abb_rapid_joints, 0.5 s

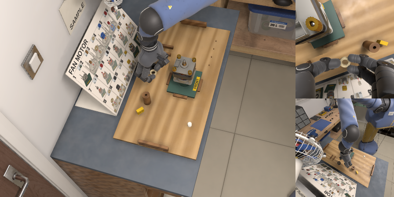R joints -25 119 7 89 -68 26 79, 646 -786 95, 1 0 -100, 92 40 1, 16, tips 0 -21 158, 15 17 160, -15 17 160. Torso joints 572. Base. Camera 863 11 1330, -11 -49 -87, -92 37 -10
MoveAbsJ [-25.2,119.0,6.6,89.2,-68.0,25.6,79.2], vmax, fine, tool0;
g_MoveTo 15.7;
Set_thumb [0.0,-21.3,158.5];
Set_index [15.2,16.8,160.3];
Set_middle [-15.2,16.9,160.1];
Set_torso [572.4];
Set_base [0.0,0.0,0.0];

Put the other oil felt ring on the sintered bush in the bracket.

MoveAbsJ [-7.0,121.5,-3.3,98.6,-73.3,28.8,64.4], vmax, fine, tool0;
g_MoveTo 0.7;
Set_thumb [0.0,-19.2,157.3];
Set_index [15.2,14.2,158.7];
Set_middle [-15.2,13.8,158.7];
Set_torso [574.0];
